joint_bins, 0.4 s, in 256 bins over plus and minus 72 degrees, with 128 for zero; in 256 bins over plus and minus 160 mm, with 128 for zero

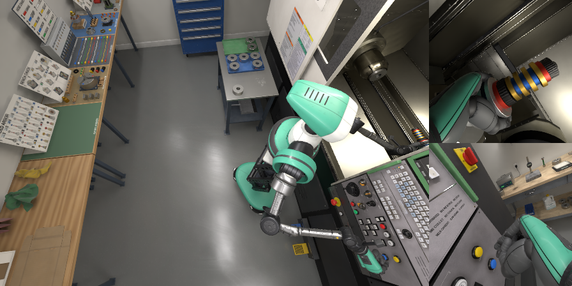R joints 6 58 -1 120 21 -53 118, 565 -346 384, 78 47 -42, 51 -86 -1, 0, tips 21 44 80, 17 48 125, 6 44 75, -10 40 66, -23 38 60. L joints 56 25 -45 33 127 41 112, 729 505 312, 59 55 59, -49 -33 80, 51, tips 16 -20 123, 20 -90 124, 3 -82 125, -12 -88 121, -28 -91 108. Torso joints 431. Base. Camera -148 -629 1361, -25 35 -90, 84 54 -2

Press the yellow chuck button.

97 132 150 134 132 140 126 0 128 128 128 128 128 128 128 128 128 128 128 128 128 128 128 134 120 123 110 117 124 142 146 127 150 133 128 112 127 127 125 128 127 121 127 128 124 127 128 128 128 128
